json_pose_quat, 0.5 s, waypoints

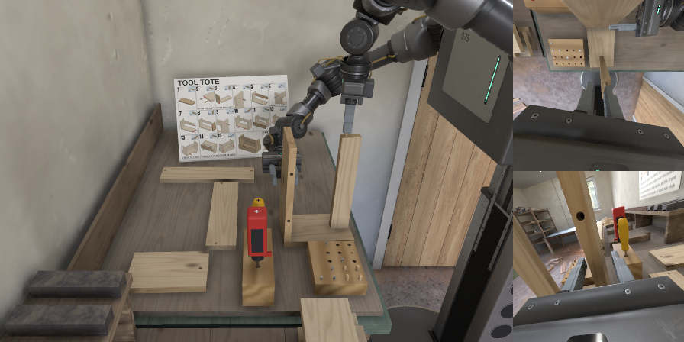R 531 -58 173, 0 100 0, 100 0 0, 46. L 395 -10 351, 0 0 -100, -27 -96 0, 20. Base. Camera 663 853 741, -5 -86 -51, -100 6 1
{"right": {"position": [0.531, -0.058, 0.173], "rotation": [0.500, -0.502, -0.498, -0.499], "gripper": 0.046}, "left": {"position": [0.395, -0.010, 0.351], "rotation": [0.001, 0.990, -0.138, -0.002], "gripper": 0.020}, "base": [0.000, 0.000, 0.000]}

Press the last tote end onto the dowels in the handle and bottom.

{"right": {"position": [0.531, -0.112, 0.173], "rotation": [0.501, -0.502, -0.498, -0.499]}, "left": {"position": [0.396, -0.010, 0.351]}}
